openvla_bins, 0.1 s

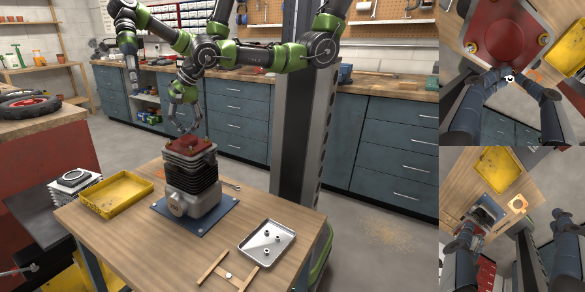R -275 -208 826, 4 90 44, -28 -41 87, 126, tips 0 -75 146, 12 74 147, -12 74 147. L -102 -54 788, 4 90 44, -99 -1 11, 6, tips 0 12 145, 12 -8 146, -12 -14 146. Base. Camera 549, -4 -90 -44

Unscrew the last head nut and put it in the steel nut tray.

128 128 128 128 128 128 255 128 128 128 128 128 128 128 128 128 128 128 129 130 163 145 40 128 129 128 128 125 128 128 128 128 128 128 128
